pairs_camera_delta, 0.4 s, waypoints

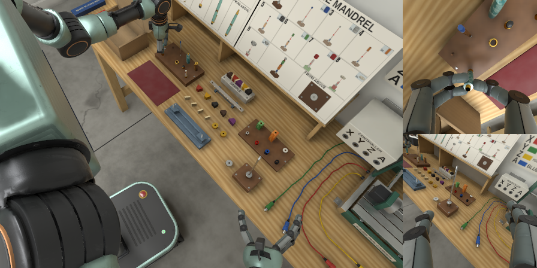R 178 224 715, 32 -61 72, 92 2 -40, 126, tips 0 -75 146, 12 74 147, -12 74 147. L -162 -361 1126, -7 36 93, -8 93 -36, 5, tips 0 12 129, 12 -10 130, -12 -10 130. Base. Camera 927, 4 -44 -90

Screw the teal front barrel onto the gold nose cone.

R: position x=+0 y=+0 z=+0 rotation rx=+0.0 ry=+0.1 rz=+0.0 | L: position x=-2 y=+1 z=+3 rotation rx=-3.4 ry=+19.6 rz=+43.3 grip=-5 thumb thumb_x=+0 thumb_y=-3 thumb_z=-1 index index_x=+0 index_y=+2 index_z=-1 middle middle_x=+0 middle_y=+2 middle_z=-1 | base forward=+0 left=+0 turn_left=+0.0
